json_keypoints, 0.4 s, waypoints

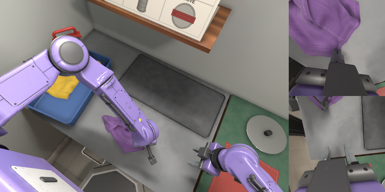R 408 -217 123, -3 35 -94, 100 9 0, 46. L 359 -19 13, 0 0 -100, 67 -74 0, 2. Base. Camera 219 -79 798, 40 22 -89, 55 -84 4
{"right": {"points": [412.0, -258.9, 235.6, 375.2, -220.5, 123.1, 440.8, -214.4, 123.0]}, "left": {"points": [359.5, -19.3, 133.3, 366.8, -27.5, 13.3, 352.0, -11.3, 13.3]}, "base": [0.0, 0.0, 0.000]}

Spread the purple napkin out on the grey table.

{"right": {"points": [413.0, -260.1, 235.9, 368.7, -221.2, 123.9, 448.3, -213.9, 123.5]}, "left": {"points": [360.6, -14.4, 157.5, 367.5, -21.8, 37.5, 353.9, -7.2, 37.5]}, "base": [0.2, 0.0, -0.001]}
